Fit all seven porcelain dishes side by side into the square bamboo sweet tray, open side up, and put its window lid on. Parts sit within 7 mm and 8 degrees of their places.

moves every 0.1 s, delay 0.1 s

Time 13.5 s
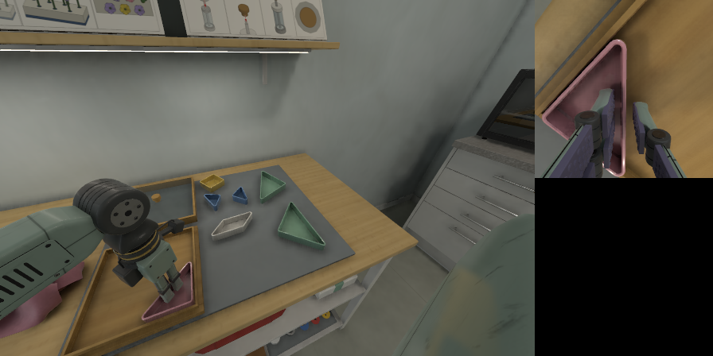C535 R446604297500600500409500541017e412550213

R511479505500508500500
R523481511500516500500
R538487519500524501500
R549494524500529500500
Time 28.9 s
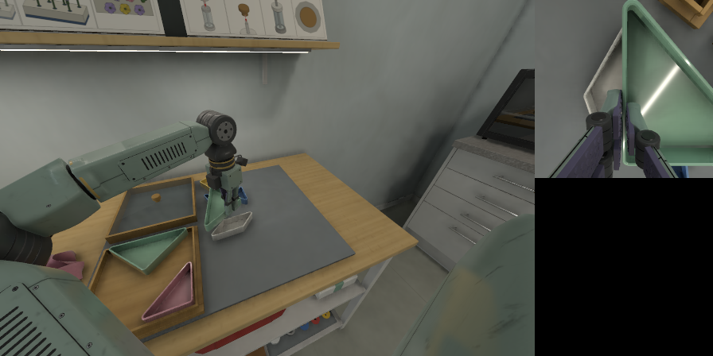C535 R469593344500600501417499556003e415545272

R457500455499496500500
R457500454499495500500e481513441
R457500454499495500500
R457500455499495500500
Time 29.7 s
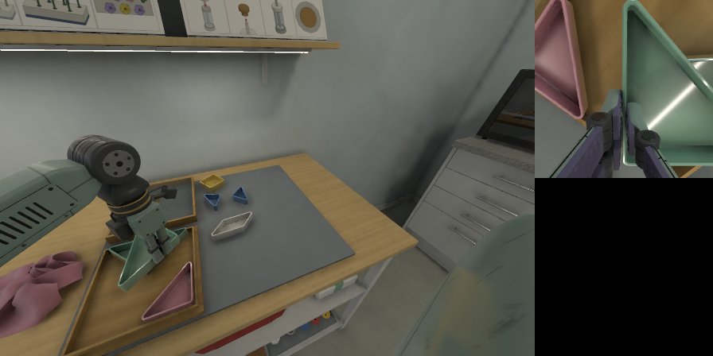C535 R432593305501600501410500545003e408553222

R464503462499496500500e514501451
R473507471500497501500e516494463
R482509481500498501500
R490508490500498501500
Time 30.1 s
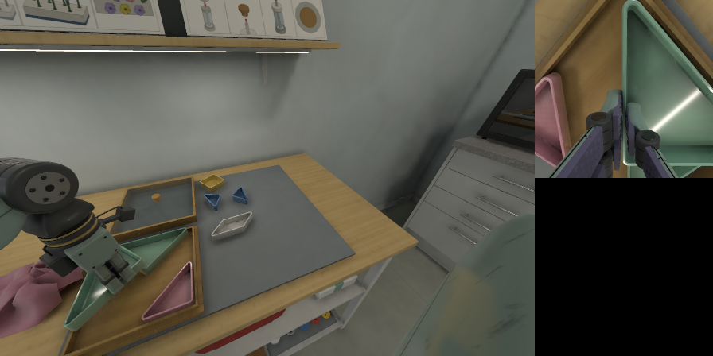C535 R422596294501600500409500541003e414553206

hold
hold
hold
R500500500
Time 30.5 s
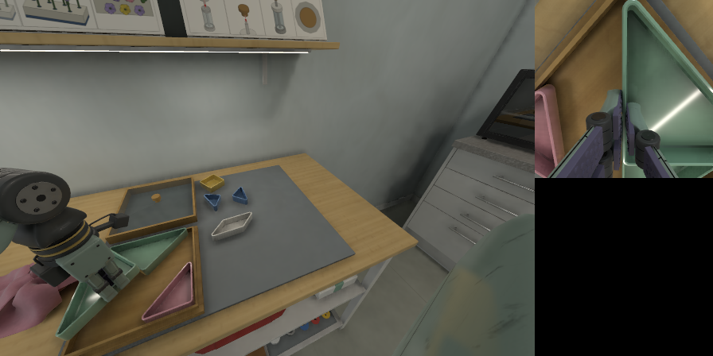C535 R422597293500600500408500540003e414554205

hold
R500501500
R500503500
R500505500
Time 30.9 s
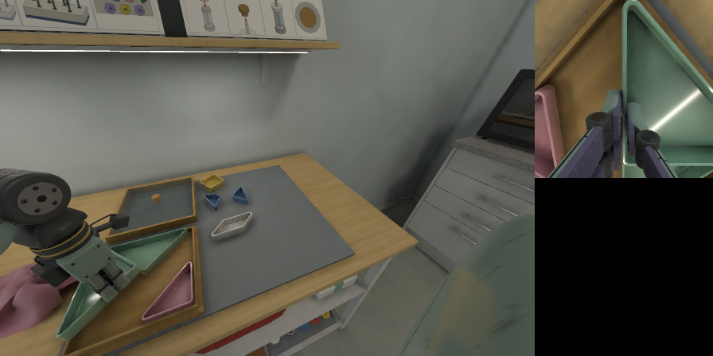C535 R422598293500600500408500540003e414554205

R500505500
R500505500
R500505500
R500505500
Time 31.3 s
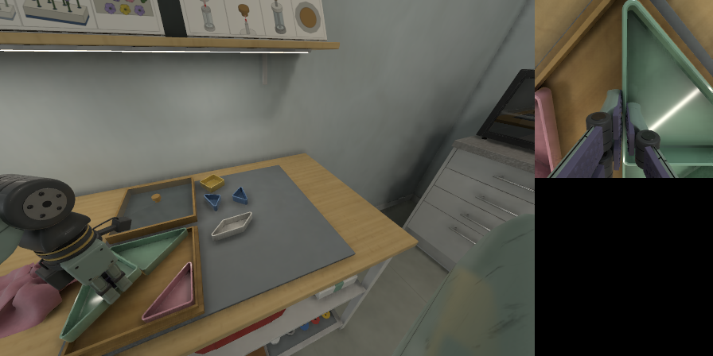C535 R422600293500600500408500540003e414555205

R500505500
R500505500
R500505500
R500505500
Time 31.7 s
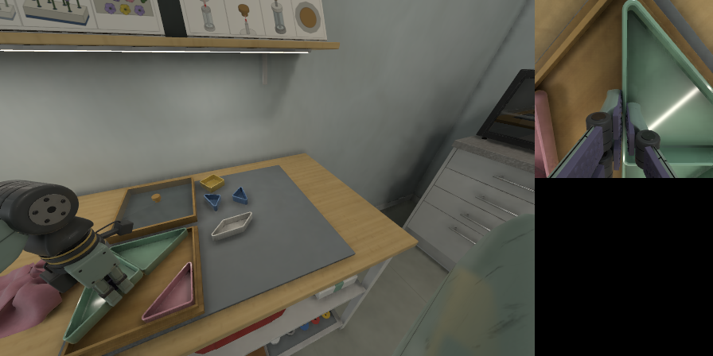C535 R422603293500600500408500540003e413557204

R500506500
R500506500
R500505500
R500504500
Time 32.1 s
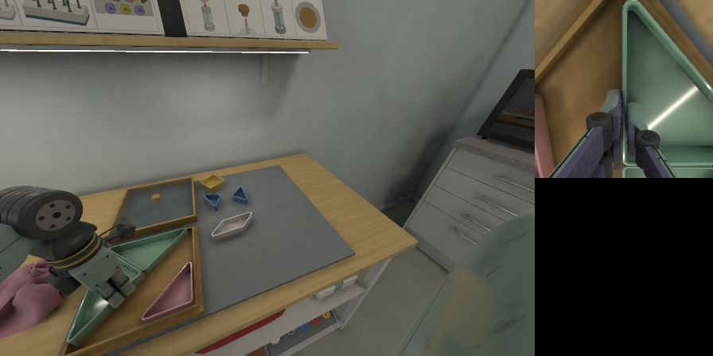C535 R422605293500600500408500540003e413558204

R500499500
hold
hold
hold
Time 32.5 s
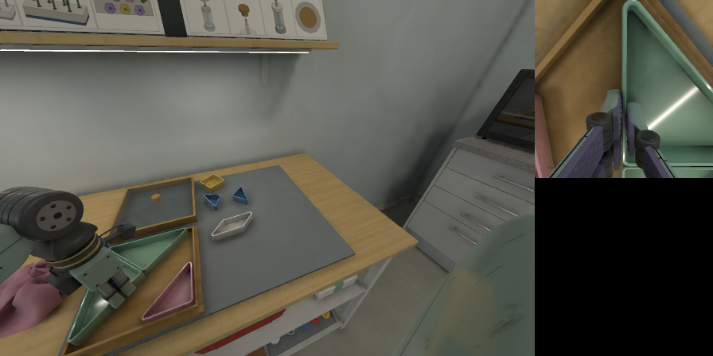C535 R422605293500600500408500540003e413558204

hold
hold
R500500500500500500511
hold
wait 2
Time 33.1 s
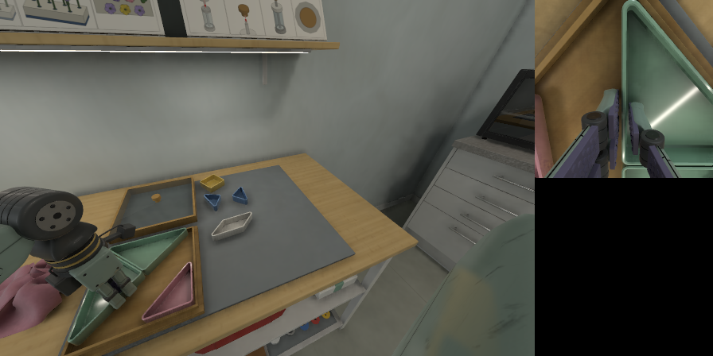C535 R422605293500600500408500540016e413558204

hold
R500493500
R500483501
R506478509500506500500
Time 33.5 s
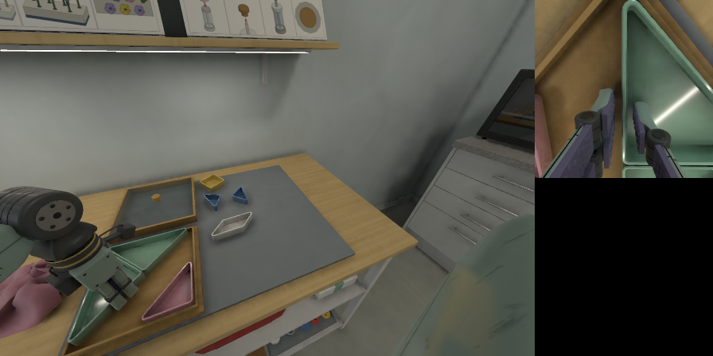C535 R422603293500600500408500540017e413556205

R514480521500514500500
R523487536500521500500
R529494547500526500500
R533499552500528500500
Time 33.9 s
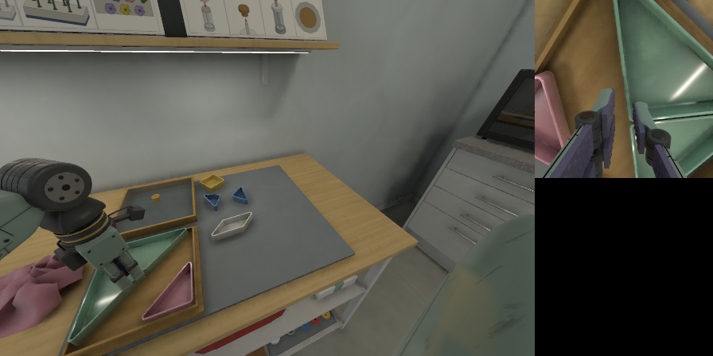C535 R430596306500600500422500563017e409553220

R535500554500529500500
R534500552500528500500
R534500553501528500500
R534500553501527500500
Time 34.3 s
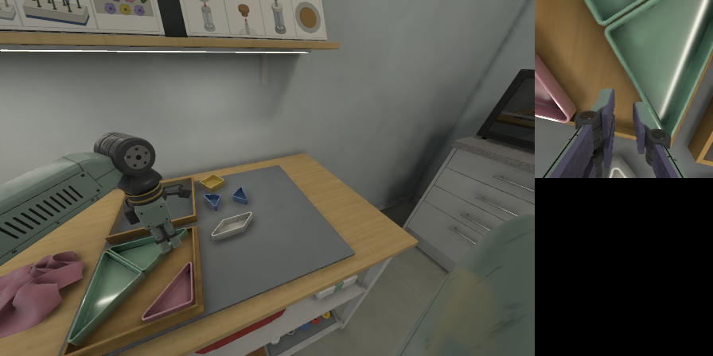C535 R442596326500600499449501586017e407552248

R534500553501527500500
R534500554501528500500
R533501553501528500500
R534500553502528500500
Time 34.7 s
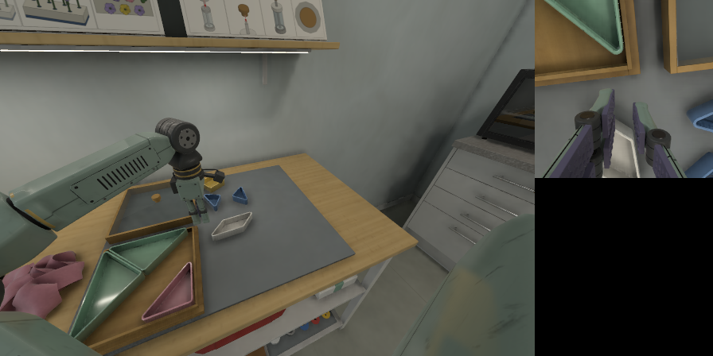C535 R456596348500600499486501599017e413553274

R535500554502528500500
R531502549501526500500
R527504543501523500500
R519507532501517500500
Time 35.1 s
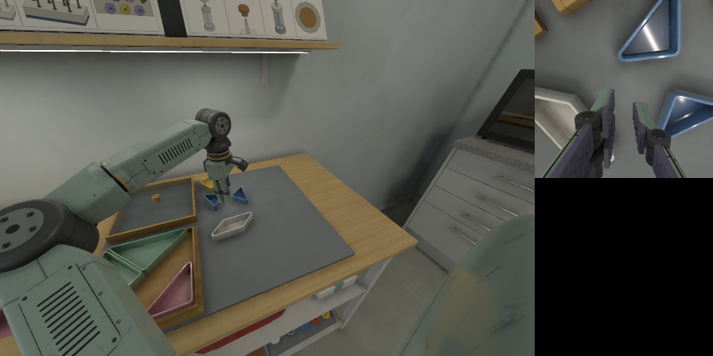C535 R470596369500600499524501597017e425555296

R512509521501512500500
R505507510501507500500
R501503503
hold
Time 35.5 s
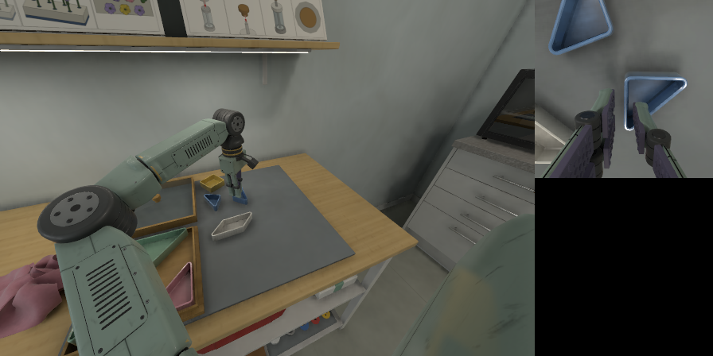C535 R475599376500600499539501592017e429556301

hold
R499506501
R499512501
R499516500
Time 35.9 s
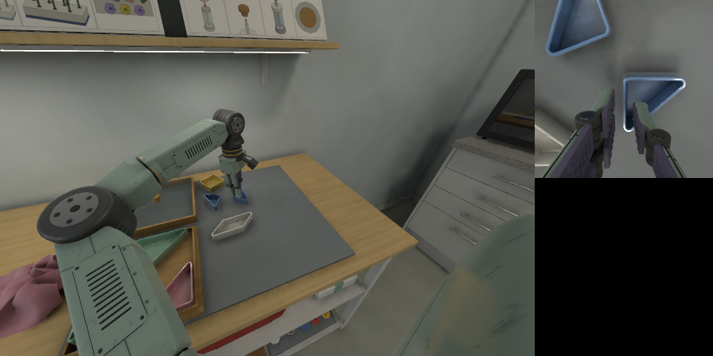C535 R474600376500600500539500592017e428557301

R500516500
R500514500
R500510500
R500505500
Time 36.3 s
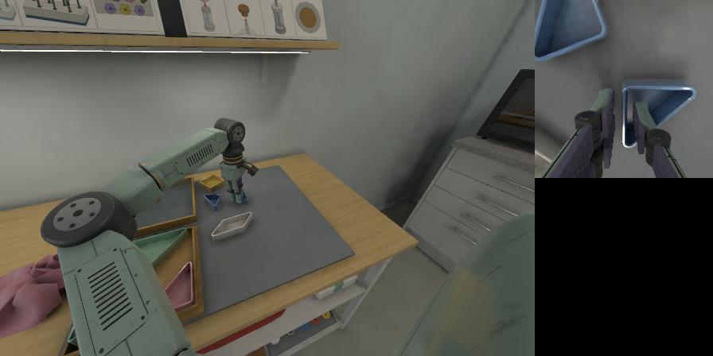C535 R474606376500600500539500592017e427560300

hold
hold
R500500500501500500483
hold
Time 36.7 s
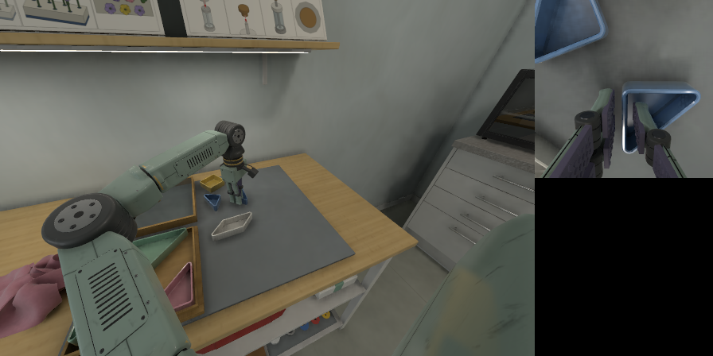C535 R474607376500600500539500592016e427560300

R500500500500500500500
hold
hold
hold
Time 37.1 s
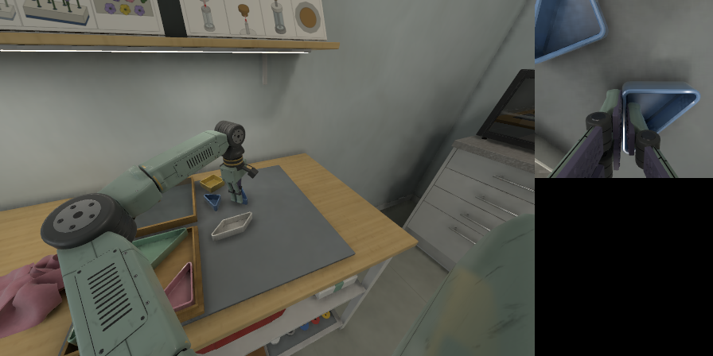C535 R474607376500600500539500592003e427560300

hold
hold
R500499500
R500494500
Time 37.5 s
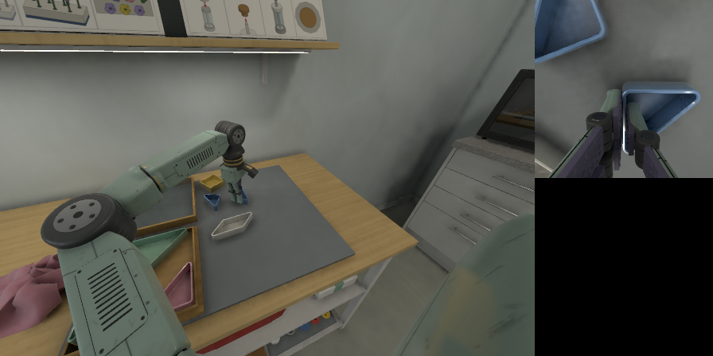C535 R474607376500600500539500592003e427560300

R500488500
R500480500
R499476498
R495474491
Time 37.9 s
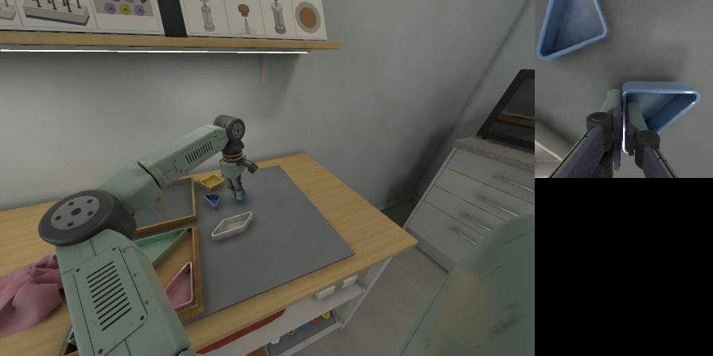C535 R474600376500600500539500592003e428557300

R489477480
R480484466
R474492456
R471498451
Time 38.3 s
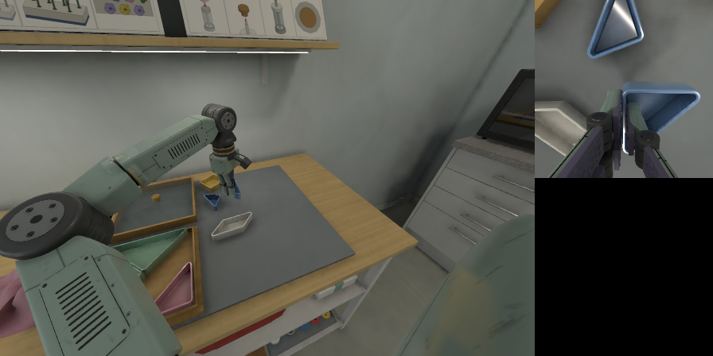C535 R467593364500600501539499592003e421554289

R470500449
R470500449499501500500e476497447
R470500449e481490442
R471500450e485494444
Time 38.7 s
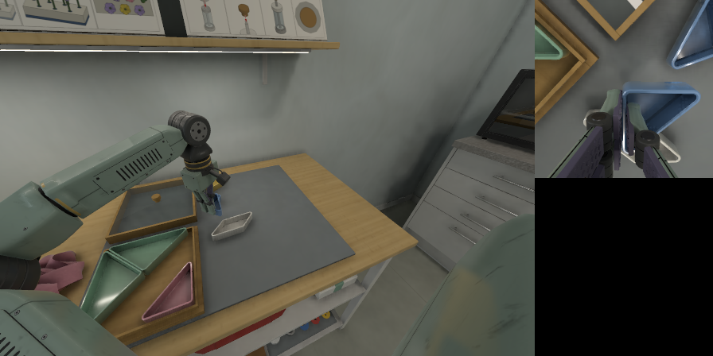C535 R455593343500600501540499592003e411553267

R471501450e486503444
R474503455
R478505462e494503454
R484508473e500494464
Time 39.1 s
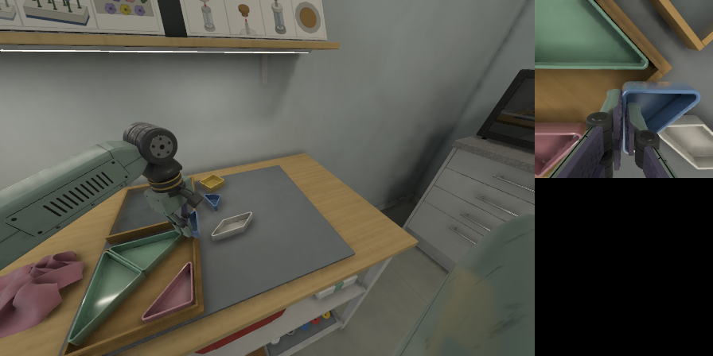C535 R445594325500600501540499592003e406554245

R490510484e502493477
R496507493
hold
R500500500
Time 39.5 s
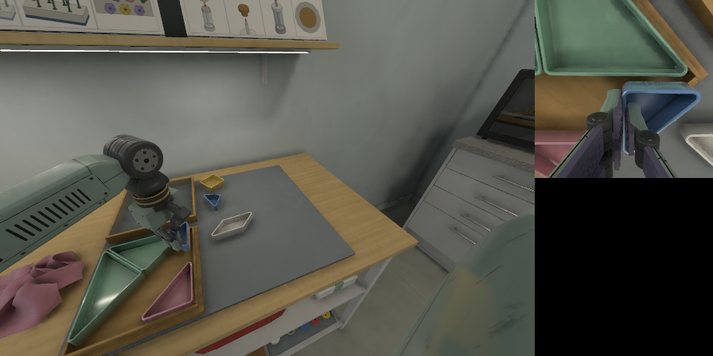C535 R442597321500600500540500592003e406553239

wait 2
R500502500500501500500
R500503500
R500505500
R500505500
R500506500
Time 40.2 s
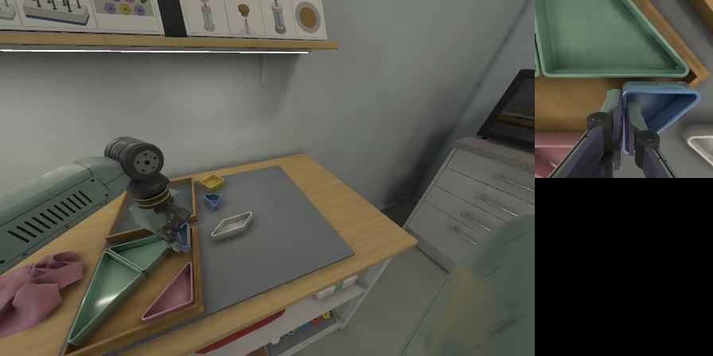C535 R442599321500600500541500591003e406554239

R500506500
R500506500
R500505500
R500506500
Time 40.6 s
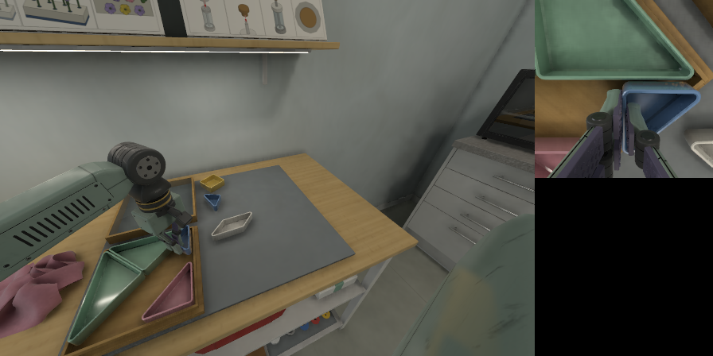C535 R442601321500600500541500591003e406555239

R500506500
R500506500
R500505500
R500506500
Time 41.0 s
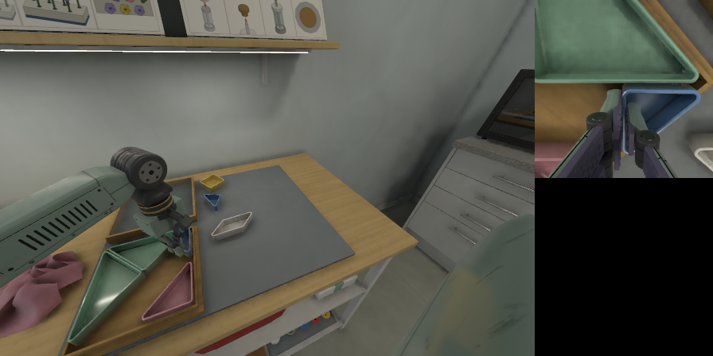C535 R442604321500600500541500591003e405556239

R500506500
R500505500
hold
R500500500
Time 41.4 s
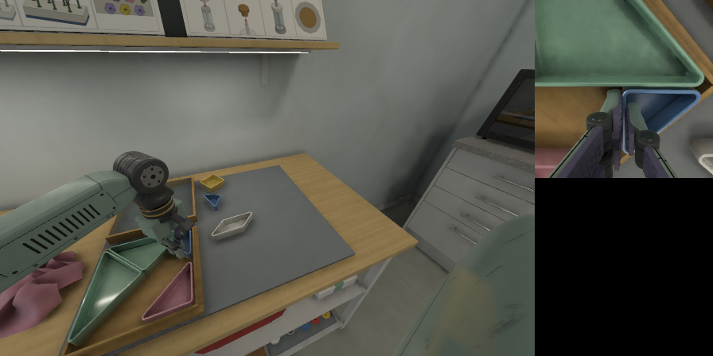C535 R442605321500600500541500591003e405557239

hold
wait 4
R500500500500500500511
hold
hold
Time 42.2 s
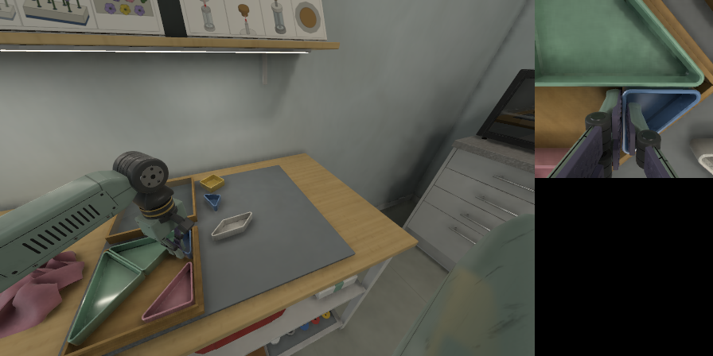C535 R442605321500600500541500591011e405557239

hold
hold
hold
R500496500
R500486500
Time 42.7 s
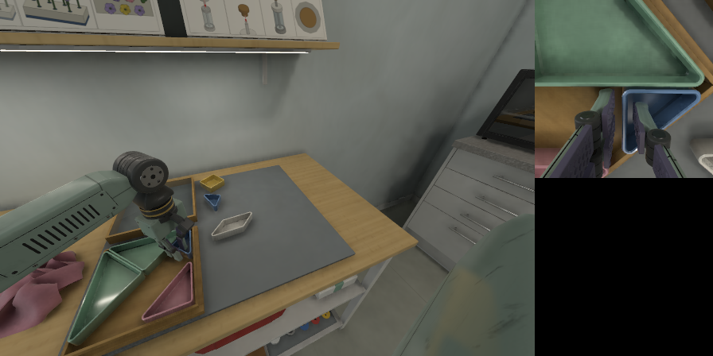C535 R442605321500600500541500591017e405557239

R500479507500501500500
R499478520500502500500
R498484538500504500500
R496492553500505500500
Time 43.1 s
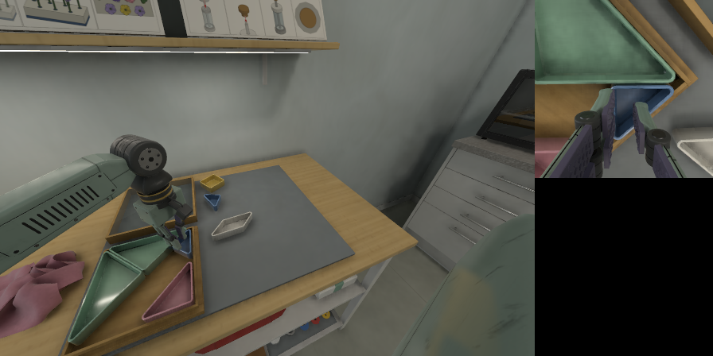C535 R441596331500600500544500590017e407553247

R496497563500506500500
R496500567500506500500
R497500568501506501500
R497500568501505501500
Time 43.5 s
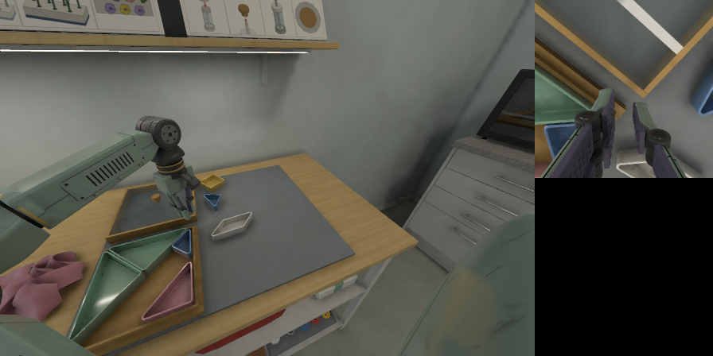C535 R440596358501600499552500586017e412553271

R496500568501505501500
R495501567501506501500
R496502563502506501500
R497503557502505501500
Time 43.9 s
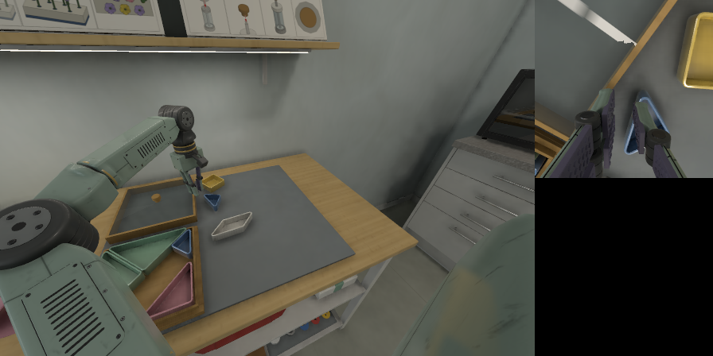C535 R438596381501600499557501582017e425554295

R497506546502504501500
R498509532501503501500
R498509518
hold
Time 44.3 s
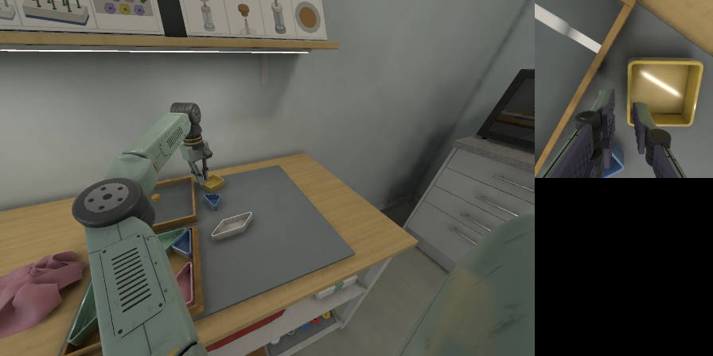C535 R438599395501600499561500579017e436557308

hold
R499500500
hold
R500503501
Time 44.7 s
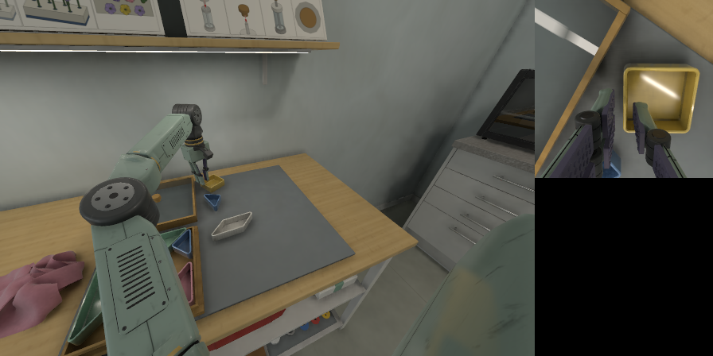C535 R437599396500600500561500579017e436557308

R500508500
R500513500
R500516500
R500516501
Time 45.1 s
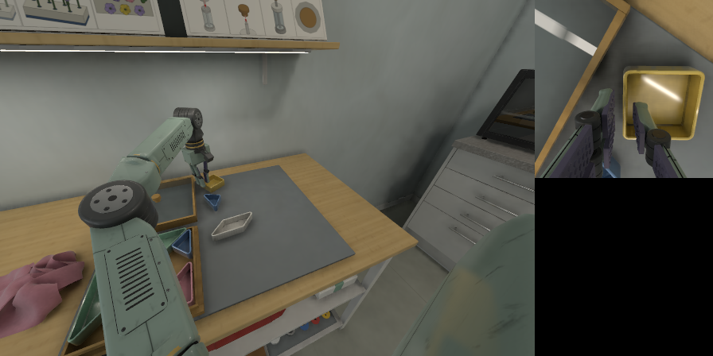C535 R437603396500600500561500580017e435559307

R500513500
R500508500
hold
hold
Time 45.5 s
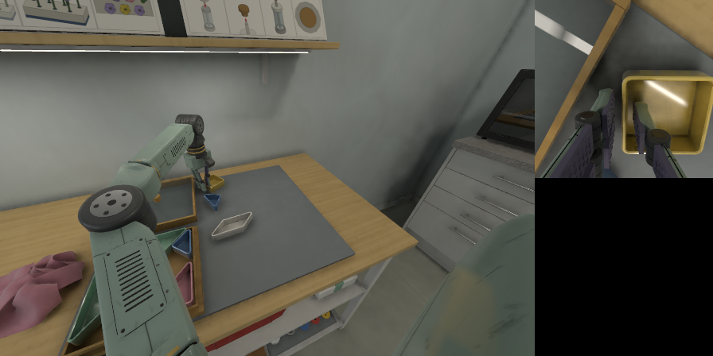C535 R437607396500600500561500579017e434561307

hold
R500500500500500500483
hold
hold
hold
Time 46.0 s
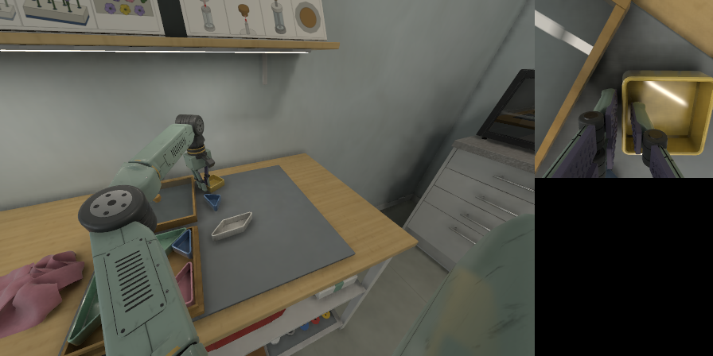C535 R437607396500600500561500579005e434561307

hold
hold
hold
hold
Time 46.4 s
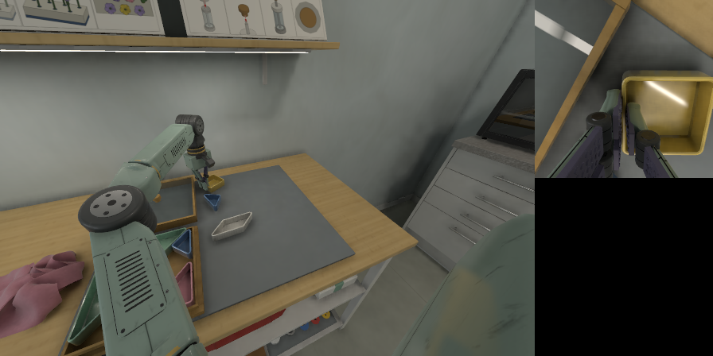C535 R437607396500600500561500579003e434561307

R500497500
R500491500
R500484500
R500478500
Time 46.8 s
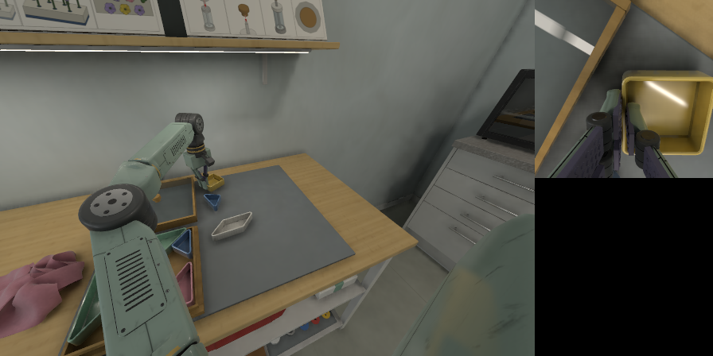C535 R437604396500600500561500580003e435560307

R500474495
R501474484500498500500
R500479469501497500500
R499488452500496500500
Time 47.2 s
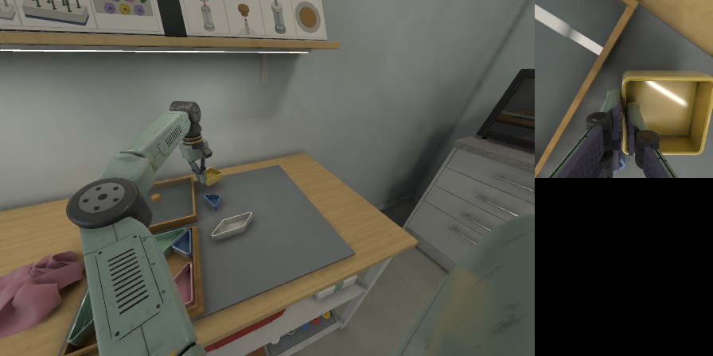C535 R437594390499600501559500581003e431554302

R498495441500496499500
R499499437499496499500
R499499436499496498500
R499500437498496499500
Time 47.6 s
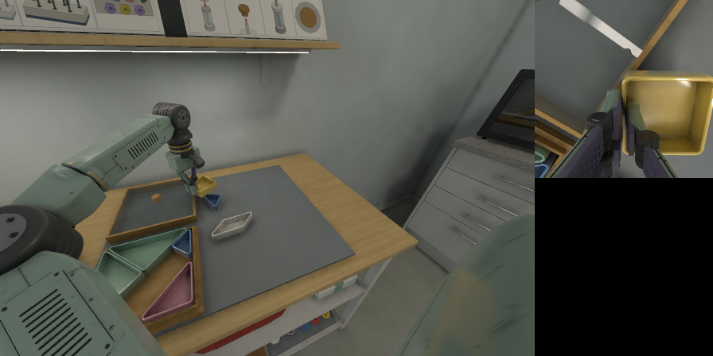C535 R437593362499600501554499584003e416552279

R499500437499495499500
R500500437499495499500
R499500437499495499500
R499500437498496499500
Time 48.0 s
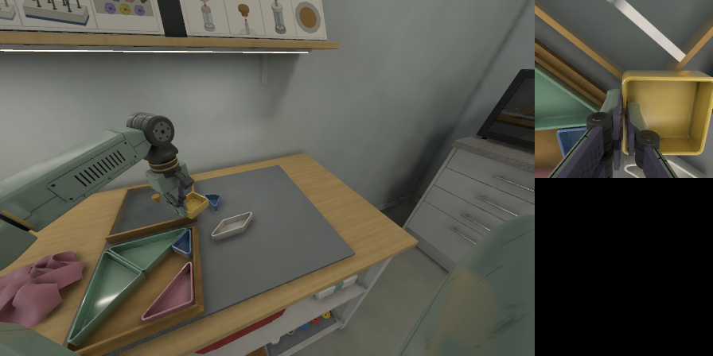C535 R437593340499600501549499587003e408552256

R499500438499496499500
R499500437499496499500
R500501440499496499500
R500503447499496499500e504506449
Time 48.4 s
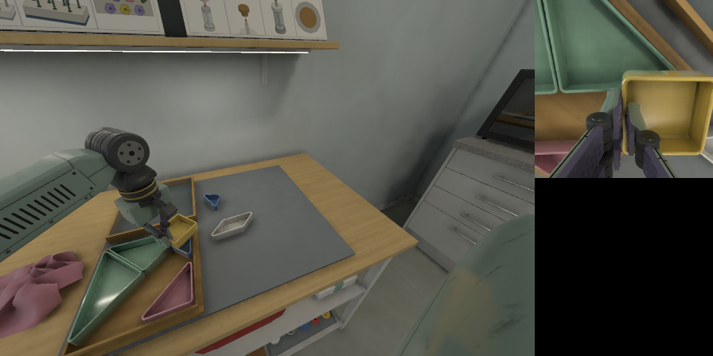C535 R437593315500600501544499590003e406554232

R500506458499497499500e507501455
R499509472499498499500e509494467
R499509485e508491480
R500505494e505494490
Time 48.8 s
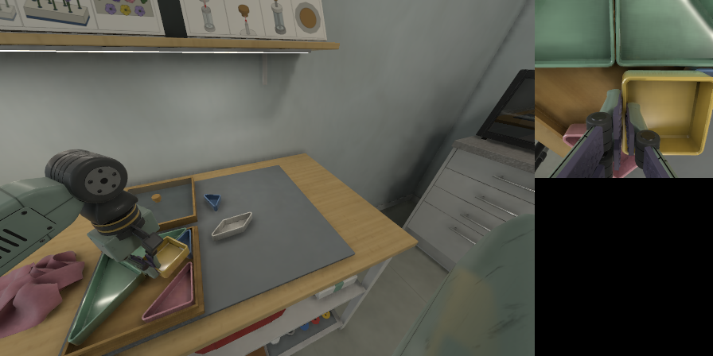C535 R436597302500600500541500591003e410553218

hold
hold
R500500501500499500500
R500500500
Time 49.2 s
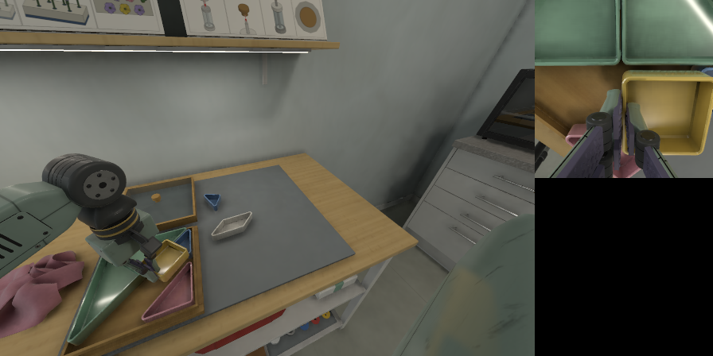C535 R437597302500600500541500591003e410552217

hold
R500500500
R500502500
R500504500
R500505500
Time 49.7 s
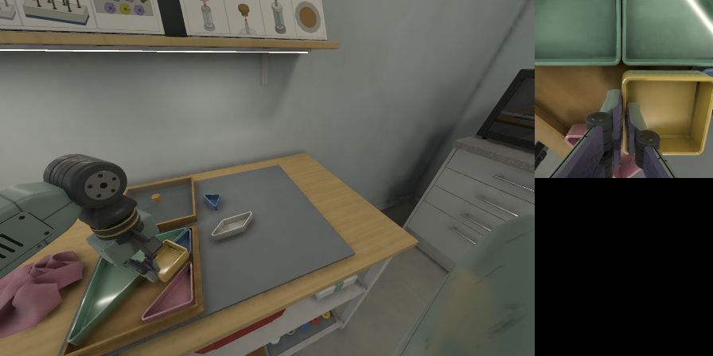C535 R437598302500600500540500592003e410552217

R500505500
R500506500
R499506500
R499506500
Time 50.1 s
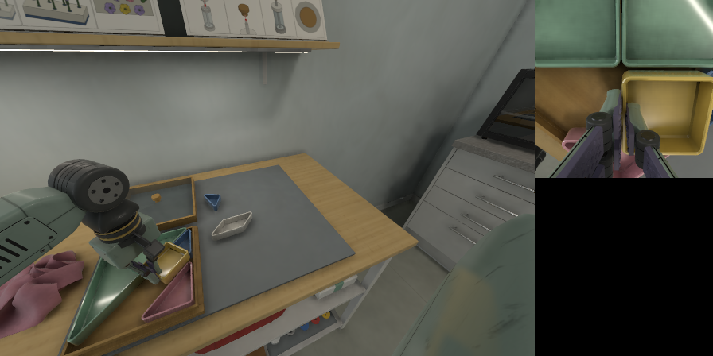C535 R437600302500600500540500592003e410553217

R500505500
R501505500
R500506500
R500506500
